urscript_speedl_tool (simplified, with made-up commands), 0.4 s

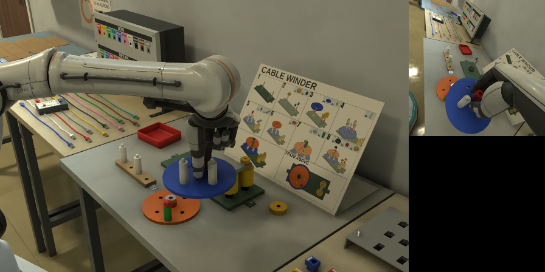R -23 532 909, -8 100 3, 10 -2 99, 20, tips 21 46 177, 34 87 178, 9 87 178, -15 60 80, -31 59 72. Base. Camera 700, -1 45 89, 100 2 0

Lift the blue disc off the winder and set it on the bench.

speedl(in_tool([-0.110, -0.103, 0.183, 0.01, 0.00, -0.01]), a=5)
rq_move(246)
set_thumb([0.000, 0.000, 0.000])
set_index([0.000, 0.000, 0.000])
set_middle([0.000, 0.000, 0.000])
set_ring([0.000, 0.000, 0.000])
set_little([0.000, 0.000, 0.000])
set_base([0.000, 0.000, 0.000])
